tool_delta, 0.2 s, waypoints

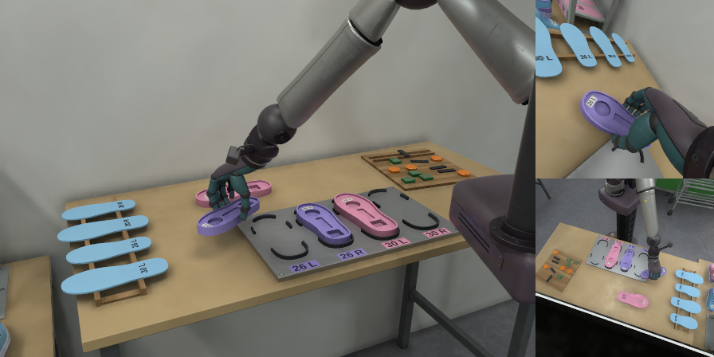R -85 486 957, 0 100 -1, -82 1 57, 52, tips 15 13 124, 21 81 125, 4 79 125, -13 78 121, -28 77 109. Base. Camera 555, 0 40 92, 100 1 0

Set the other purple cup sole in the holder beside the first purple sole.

R491483497499500543485t500511499i500494500m500496499r500499500l500500500 B500500500
